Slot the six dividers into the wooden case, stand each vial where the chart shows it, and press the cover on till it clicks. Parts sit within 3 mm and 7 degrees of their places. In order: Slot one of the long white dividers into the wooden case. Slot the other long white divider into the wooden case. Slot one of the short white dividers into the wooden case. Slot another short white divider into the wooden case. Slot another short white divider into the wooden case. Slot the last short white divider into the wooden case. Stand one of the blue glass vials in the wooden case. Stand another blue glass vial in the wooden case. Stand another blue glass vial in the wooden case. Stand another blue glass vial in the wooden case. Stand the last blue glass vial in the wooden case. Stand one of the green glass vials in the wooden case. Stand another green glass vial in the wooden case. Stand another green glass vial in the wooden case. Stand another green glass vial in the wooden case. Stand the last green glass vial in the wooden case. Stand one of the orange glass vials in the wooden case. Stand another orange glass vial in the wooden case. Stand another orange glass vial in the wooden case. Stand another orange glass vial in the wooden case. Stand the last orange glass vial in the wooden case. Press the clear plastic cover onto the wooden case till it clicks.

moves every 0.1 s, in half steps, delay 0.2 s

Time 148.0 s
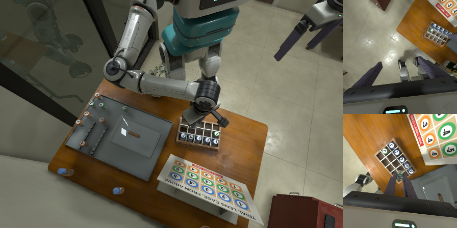C569 R531679309500600501416501445022e462626335 L605622356500600500407500462128e653584405

R550540490
R522538496
R505524496
hold
hold
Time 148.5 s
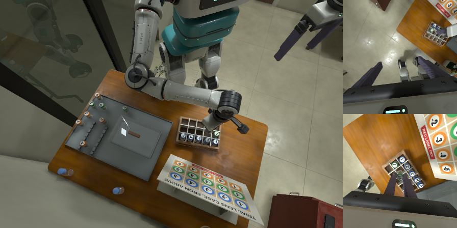C569 R543688306501600500417501444022e473630333 L605622356500600500407500462128e653584405

hold
R498520501
R496540501498500501500
R497552500
R500552500
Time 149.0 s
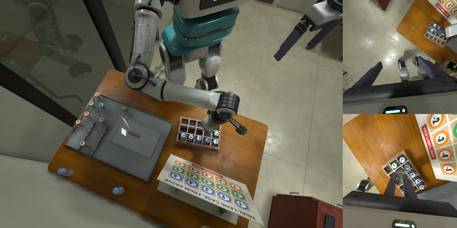C569 R543691306501600500417501444022e473630334 L605622356500600500407500462128e653584405

R500544500
R500530500500500500500
R500514500
hold
hold
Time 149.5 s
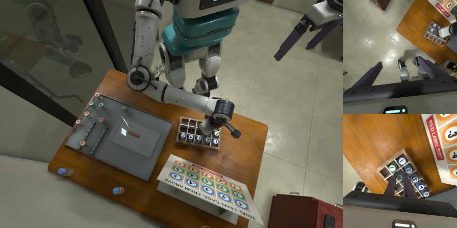C569 R543702306500600500417500444022e473635336 L605622356500600500407500462128e653584405

R500502500500500500514
R500502500500500500510
hold
hold
hold
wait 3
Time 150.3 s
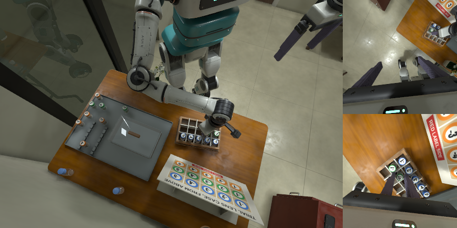C569 R543702306500600500417500444032e473635336 L605622356500600500407500462128e653584405

R500478500
R496458501
R470450507
R442456515
R419476522
R407494526
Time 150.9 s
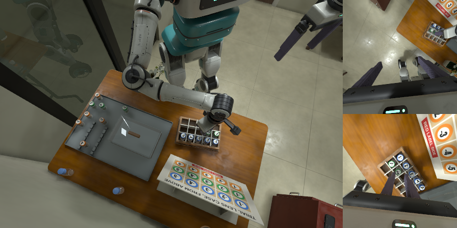C569 R538694307500600499417500444032e470632335 L605622356500600500407500462128e653584405

R400500526
R399500527
R400500526
R400502526
R400500526503500500500
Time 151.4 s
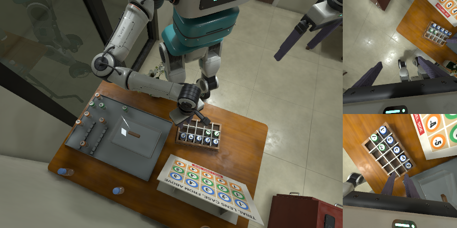C569 R509692315501600499417500444032e440627346 L605622356500600500407500462128e653584405

R400500526
R400500526
R400500526
R400500526
R399500527
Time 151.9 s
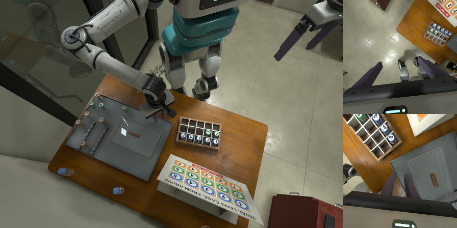C569 R484692321501600500417500444032e422617360 L605622356500600500407500462128e653584405

R399500527
R400500526
R400500526
R400500526
R400500526
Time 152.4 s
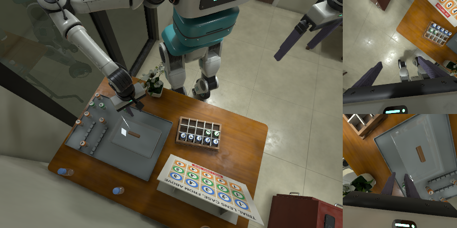C569 R453692330501600500417501444032e410594383 L605622356500600500407500462128e653584405

R400500526
R400500526e499466546
R400500526e499476543
R400500526
R400502526
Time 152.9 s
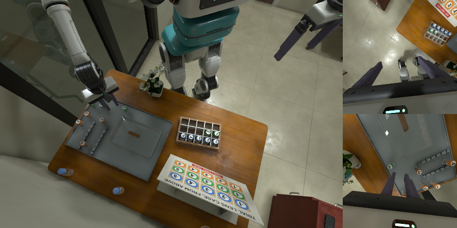C569 R425692337501600500417501444032e409582397 L605622356500600500407500462128e653583405

R406506524
R417514522
R445524513
R475528506
R492520503
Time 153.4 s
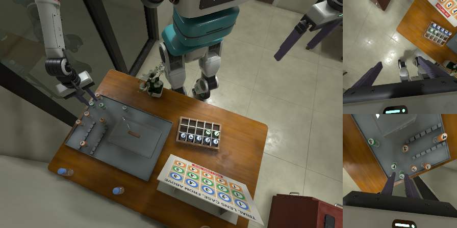C569 R403694343501600500417501444032e409580402 L605622356500600500407500462128e653583405

hold
R500500500
hold
R500502500
R500514500
R499528498
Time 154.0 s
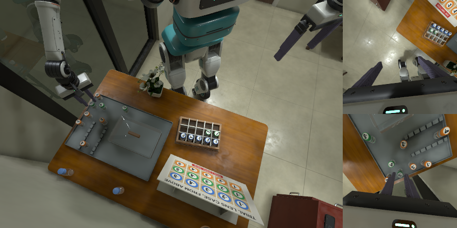C569 R401697343501600500417501444032e409582400 L605622356500600500407500462128e653583405

R499530498
R502524499
R501512502
hold
hold
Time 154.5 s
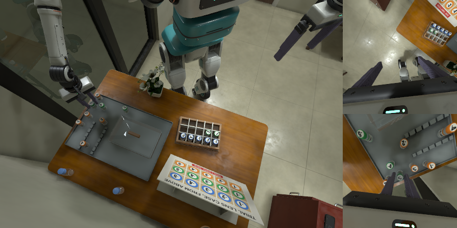C569 R401704343501600500417501444032e408585397 L605622356500600500407500462128e653583405

hold
R499500498500500500478
hold
R502500499
hold
hold
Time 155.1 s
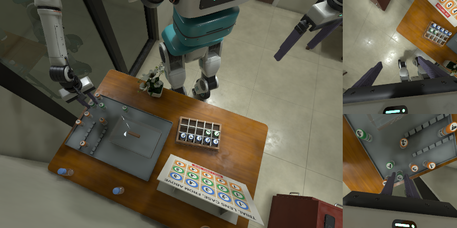C569 R401704343501600500417501444032e408585397 L605622356500600500407500462128e653583405

hold
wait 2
R500480500
R500456500e502484526
R507434500e503478535
R519422496e506474535
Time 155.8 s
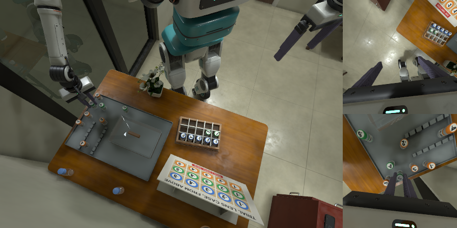C569 R401700343500600500417500444022e408583400 L605622356500600500407500462128e653583405

R544426490
R570440481
R588462478
R595482474
R600494474
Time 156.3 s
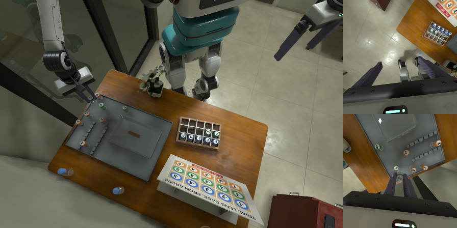C569 R413682340500600500417500444022e410577404 L605622356500600500407500462128e653583405

R601500473
R601500473
R600500474
R600500474
R601500473
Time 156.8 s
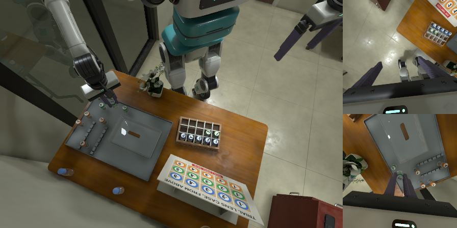C569 R438681333500600500417500444022e410581395 L605622356500600500407500462128e653583405

R600502474
R599502472
R599500472
R600500471
R601500473e557584419
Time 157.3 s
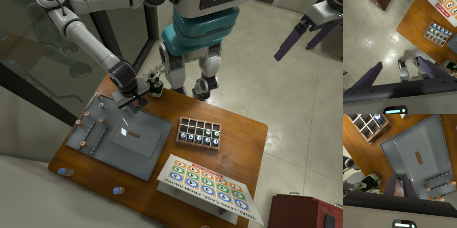C569 R469681325500600500417501444022e413605372 L605622356500600500407500462128e653583405

R600500474e568574423
R600500474e574562428
R600502474e580552434
R601500473e588544438
R601500473
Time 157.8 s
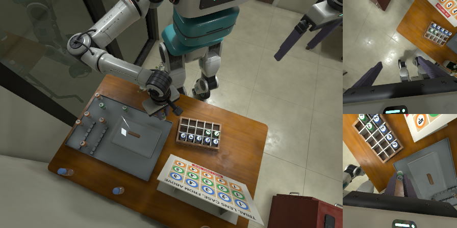C569 R496681318500600501417501444022e433625351 L605622356500600500407500462128e653583405

R600500474e589514449
R598502475e586498454
R591512475
R579524479
R551532488
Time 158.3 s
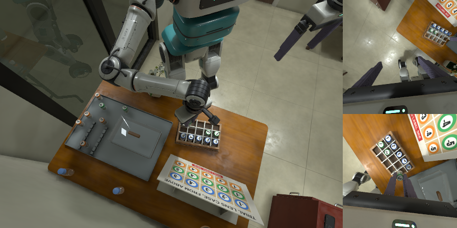C569 R524681311500600501417500444022e458629337 L605622356500600500407500462128e653583405

R522532493
R506520498
R500506500
hold
hold
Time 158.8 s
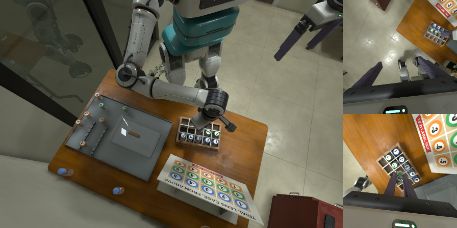C569 R534688308500600500417500444022e465632336 L605622356500600500407500462128e653583405

R500520500
R500540500
R500552500
R500552500
R500542500
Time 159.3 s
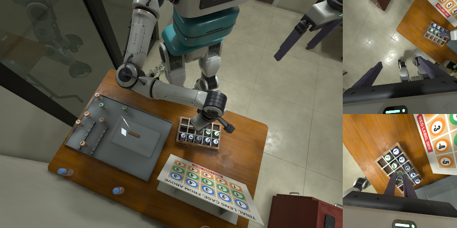C569 R534694308500600500417501444022e464634337 L605622356500600500407500462128e653583405

R499528498
R500516500
hold
R500502500
hold
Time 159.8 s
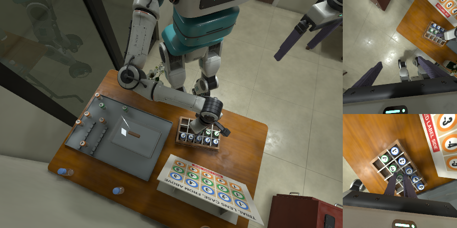C569 R534702308500600500417500444022e465637338 L605622356500600500407500462128e653583405

R500502500500500500514
R500502500500500500510
hold
hold
hold
hold
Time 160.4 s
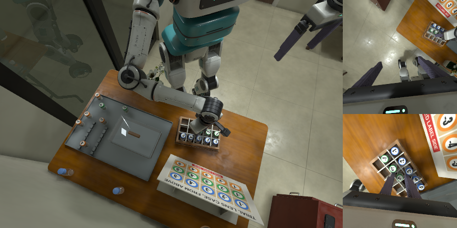C569 R534702308500600500417500444036e465637338 L605622356500600500407500462128e653583405

hold
hold
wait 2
R500478500
R494456502
R472450509
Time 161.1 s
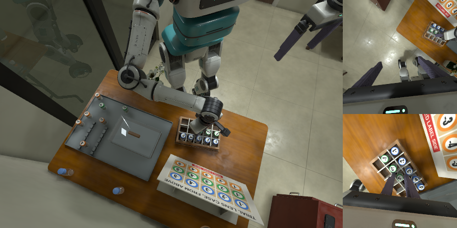C569 R534702308500600500417500444032e465637338 L605622356500600500407500462128e653583405

R442458515
R419476522
R404494528
R400500529
R400500529
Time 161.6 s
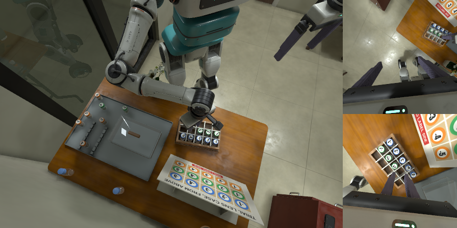C569 R519692312501600500417500444032e447631343 L605622356500600500407500462128e653583405

R400500529
R400502529
R399500527
R399500527
R401500528
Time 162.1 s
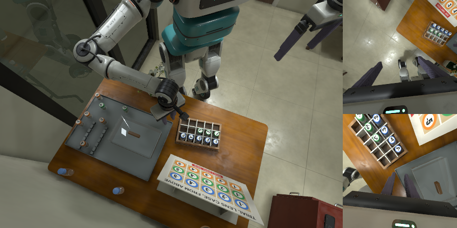C569 R491692320501600500417500444032e423619359 L605622356500600500407500462128e653583405

R401500528
R400500529
R399500527
R399500527
R399500527e489432563
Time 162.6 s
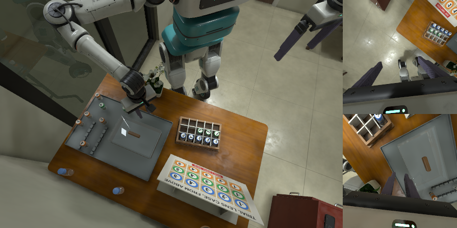C569 R463692328501600500417500444032e411597378 L605622356500600500407500462128e653583405

R400500529e495442558
R400500529e499450553
R400500529
R400500526
R406508527
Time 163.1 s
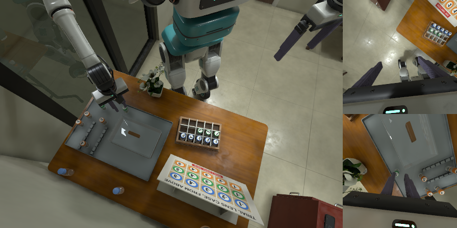C569 R435692335501600500417501444032e410581394 L605622356500600500407500462128e653583405

R416514524
R445524516
R473528507
R491520502
hold
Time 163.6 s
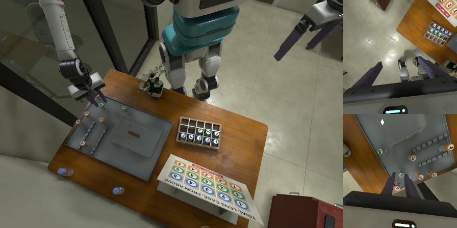C569 R414696341501600500417501444032e410579397 L605622356500600500407500462128e653583405

hold
hold
R502514499
R502528499
R500532500
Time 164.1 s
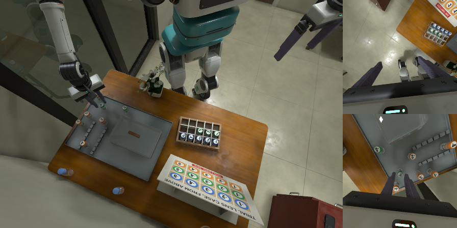C569 R414698341500600500417500444032e410580396 L605622356500600500407500462128e653583405

R499524498
R500512500
R500504500
hold
hold
